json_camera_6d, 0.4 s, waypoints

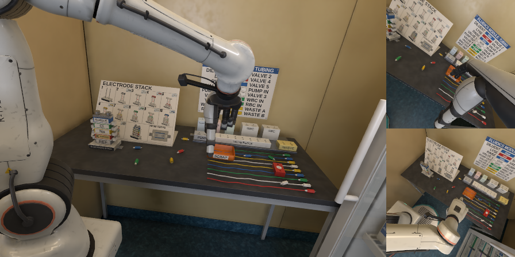R 57 34 681, -9 92 39, 8 -39 92, 136, tips 21 -16 175, 33 148 177, 9 149 178, -14 56 99, -30 54 89. Base. Camera 500, 9 -92 -39
{"arm": {"position": [0.057, 0.034, 0.681], "rotation": [-0.993, -0.113, 0.040, 0.081, -0.385, 0.919], "gripper": 0.136, "thumb": [0.021, -0.016, 0.175], "index": [0.033, 0.148, 0.177], "middle": [0.009, 0.149, 0.178], "ring": [-0.014, 0.056, 0.099], "little": [-0.030, 0.054, 0.089]}, "base": [0.000, 0.000, 0.000]}

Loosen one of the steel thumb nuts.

{"arm": {"position": [0.033, 0.008, 0.687], "rotation": [-0.993, -0.112, 0.040, 0.080, -0.385, 0.919], "gripper": 0.108, "thumb": [0.022, 0.004, 0.177], "index": [0.034, 0.129, 0.178], "middle": [0.009, 0.132, 0.178], "ring": [-0.015, 0.057, 0.094], "little": [-0.030, 0.056, 0.084]}, "base": [0.000, 0.000, 0.000]}
